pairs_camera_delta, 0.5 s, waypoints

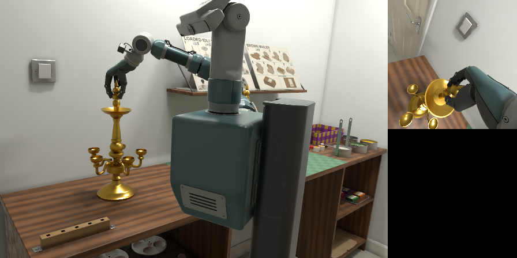R -295 -129 1188, -7 98 19, -91 -14 39, 22, tips 16 27 124, 24 62 125, 7 65 125, -9 41 57, -21 40 52. Base. Camera 534, 5 -98 -21

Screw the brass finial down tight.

position x=+0 y=+2 z=+2 rotation rx=-3.8 ry=+62.8 rz=+12.4 grip=-15 thumb thumb_x=+1 thumb_y=+15 thumb_z=-4 index index_x=-2 index_y=-8 index_z=-2 middle middle_x=-1 middle_y=-10 middle_z=-4 ring ring_x=-1 ring_y=+2 ring_z=-2 little little_x=+0 little_y=+1 little_z=-1 | base forward=+0 left=+0 turn_left=+0.0
